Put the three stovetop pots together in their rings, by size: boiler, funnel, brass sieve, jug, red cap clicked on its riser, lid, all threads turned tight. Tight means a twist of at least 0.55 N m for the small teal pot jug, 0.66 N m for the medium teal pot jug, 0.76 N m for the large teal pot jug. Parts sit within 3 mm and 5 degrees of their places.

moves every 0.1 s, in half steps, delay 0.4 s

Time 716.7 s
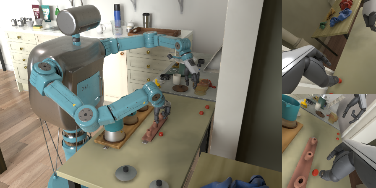C525 R520661515493600506569500572023t515521624i516573625m506544574e444629470 L566637566500600500444499583022t515479625i515428625m506456574e512594645

R500500500 L563570535501464497500
L545586525499466498500
L527594514499468498500
L513592505499472498500e500530487
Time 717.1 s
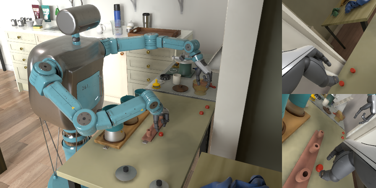C525 R520670515500600500564500576023t515521624i516573625m506544574e441634470 L584643577499600501428499569022t515479625i515428625m506456574e513595641

L504572500501480497500
L502546499502488499500
L499524498
hold
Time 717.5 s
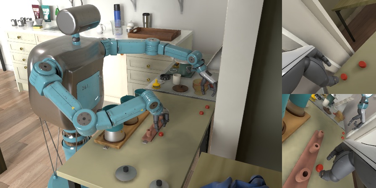C525 R520670515500600500564499577023t515521624i516573625m506544574e441634470 L593661582500600500413500549022t515479625i515428625m506456574e514603636

Li500498501
hold
R500502500 Li499498500
R500508500498500501500 L500500500
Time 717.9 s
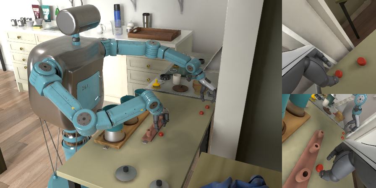C525 R520670515500600500564499577023t515521624i516573625m506544574e441634470 L593669582500600501410500543022t515479625i515429625m506456574e514606634

R501516502t500502500i500499500
R501530502t500504500i500497500
R500540500t500504500
R500532500i499497500 Li500499500
R500518500i500499500
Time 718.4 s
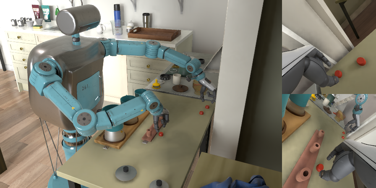C525 R520671515500600500564500577023t515521624i516573625m506544574e441634470 L593669582500600501410500543022t515479625i515427625m506456574e514606634

Rt500505499i500495499m500500498
R500504500t500503500i500497500m500500499
Rt500503500m500500501
Rt499502501i499498501m500500501
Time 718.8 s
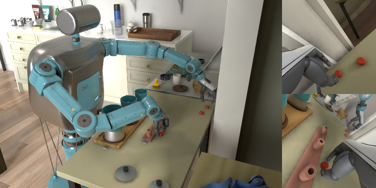C525 R520677515500600500564500577017t515525624i515570625m506544574e440637472 L593669582500600501410500543022t515479625i515427625m506456574e514606634

Rt500503501i500497501
Rt500503500i500496500
Rt500505500i500494500
Rt500502499i500496499
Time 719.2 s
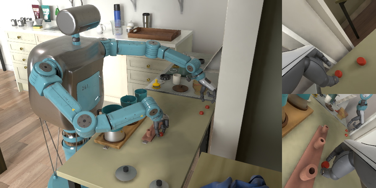C525 R520678515500600500564500577013t516528624i516567625m506543574e440637472 L593669582500600501410500543022t515479625i515427625m506456574e514606634

Rt500506498i501493498m500500499
Rt501510497i502490497m500500497
Rt501512497i502490497
Rm500500497
R500492500i501490497m500500497
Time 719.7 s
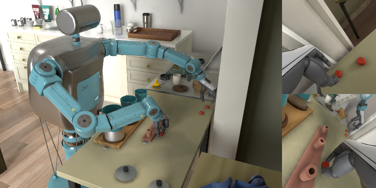C525 R520678515500600500564500577009t515530625i515565626m506544574e440637472 L593669582500600501410500543022t515479625i515427625m506456574e514606634

R500478500m500500497
R502454499m500500497
R502430499
R500412500m500500497
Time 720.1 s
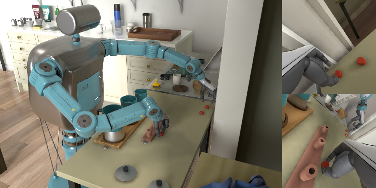C525 R520678515500600500564500577008t515531624i516563625m506544571e440637472 L593669582500600501410500543022t515479625i515427625m506456574e514606634

R501400502
R501396502e522446490
R499396503m500500497
R493398499
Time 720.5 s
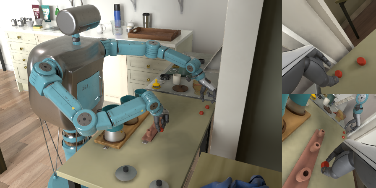C525 R520669515500600500564500577008t515531624i515563625m506544568e441634470 L593669582500600501410500543022t515479625i515427625m506456574e514606634

R486398498
R467406496m500501499
R444420493
R424442489
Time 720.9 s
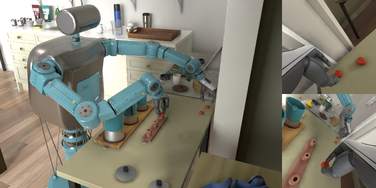C525 R520647515500600500564500577008t515531624i515563625m507544565e446623468 L593669582500600501410500543022t515479625i515427625m506456574e514606634

R410462487
R401482487
R398496486 Li499499500
R397502487
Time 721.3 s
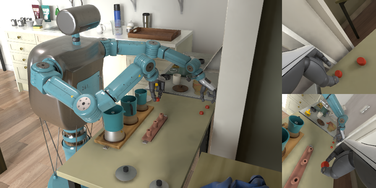C525 R513627514500600499564500577008t515531624i515563625m507545563e446615465 L593669582500600501410500543022t515479625i515427625m506456574e514606634

R397502487
R397508487e427506457
R398514486e420506458
R414532487e421518469 Li500499500
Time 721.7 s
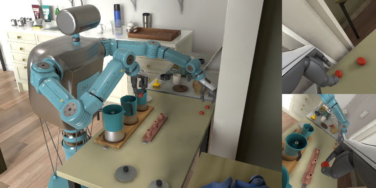C525 R493622511501600499564500577008t515531624i515563625m507545563e436616455 L593669582500600501410500543022t515479625i515427625m506456574e514606634

R446558492
R474566497
R491554500
R498534501
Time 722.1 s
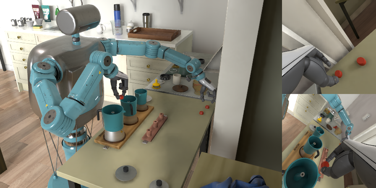C525 R471623509501600499564500576008t515531624i515563625m507545563e420618446 L593669582500600501410500543022t515479625i515427625m506456574e514606634

hold
hold
hold
R503506496 L502506499498498501500
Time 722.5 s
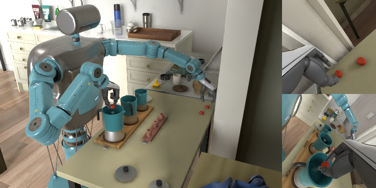C525 R463634508500600500564500577008t515531624i515563625m507545563e409625444 L593669582500600501410500543023t515479625i515427625m506456574e514606634

R503512496 L502516499t500496500i500503500
R503514496 L502534499t500496499
R502512499 L499544498t500492499i501507499m500500498
R500510500 L499534498t500489498i501511498m500500497
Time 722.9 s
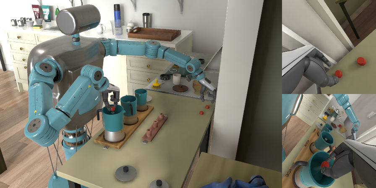C525 R463636508500600500564500577008t515531624i515563625m507545563e408625444 L593669582500600500410500543022t515479625i515427625m506456574e514606634

R500508500 L500518500t500493499i501507499m500500497
R500510500 L501508502t500502501i500499501m500500502
R500514500 Lt500503501i499497501
R500510500 L500504500t500498500i500502500m500500501
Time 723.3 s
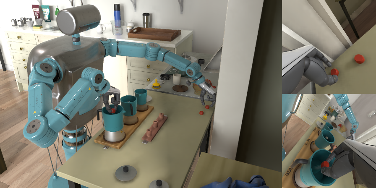C525 R464639507500600500564500577008t515531624i515563625m507545563e406627444 L593676582500600500409500542014t515474624i516432625m506456573e514610633

Lt501491498i501509498m500500497
Lt501489497i501511497
Lm500500497
Lm500500497
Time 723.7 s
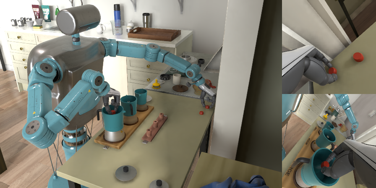C525 R464641507500600500564500577008t515531624i515563625m507545563e405628444 L593678582500600500409500542012t515472624i516434625m506456574e514611632

Lm500500497
Lm500500497
Lm500500497
hold
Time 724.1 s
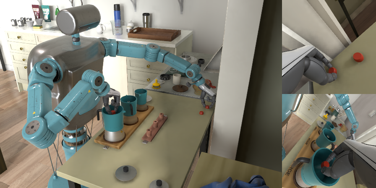C525 R464641507500600500564500577008t515531624i515563625m507545563e405628444 L593678582500600500409500542007t516469624i515437625m506456570e514611632

Lm500500497
hold
R501502497
Lt500491498m500499498
hold
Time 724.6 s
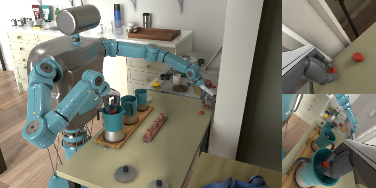C525 R464641507500600500564500577008t515531624i515563625m507545563e405628444 L593678582500600500409500542007t516469624i515437625m507456565e514611632

hold
hold
hold
hold
Rt500505499i501495499
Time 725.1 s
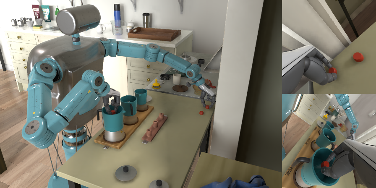C525 R464642507500600500564500577008t516531624i515564625m507545563e405628444 L593678582500600500409500542008t515469624i515437625m507455563e514611632

R500500500t499500500i500499500
Rt500499500i500501500
Rt500498500i500501500
Rt500498500i500502500
R500498500
R501484502
R501472502t500504500i500496500m500499511
R501480502t499506500i500493500
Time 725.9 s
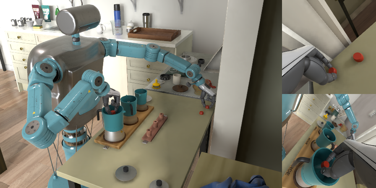C525 R464641507500600500564500577011t516529624i515566626m507545563e405628444 L593678582500600500409500542008t515469624i515437625m507455562e514611632

Rt500506500
Rt500505500i501493500
R500502500t500505500i501493500
Rt500505500i501493500
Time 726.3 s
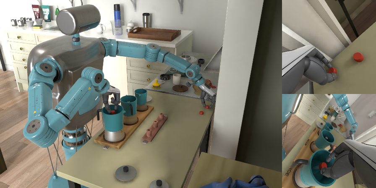C525 R464638507500600500564500577010t515530625i515565626m507543568e407626444 L593678582500600500409500542008t515469624i515437625m507455562e514611632

R500504500t500505500i501493499
Rt500505500
R500504500
Rt500506498i501493498
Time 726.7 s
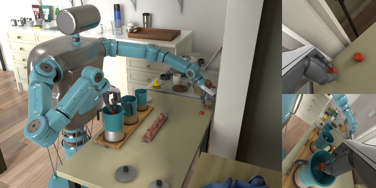C525 R464638507500600500564500577000t515536625i516557626m507544574e407626444 L593678582500600500409500542008t515469624i515437625m507455562e514611632

R500504500i501492498m500500497
R500506500t500507497i501491497
R500510500t501508497i502491497m500500497
R500516500t501509497i502491497m500500497
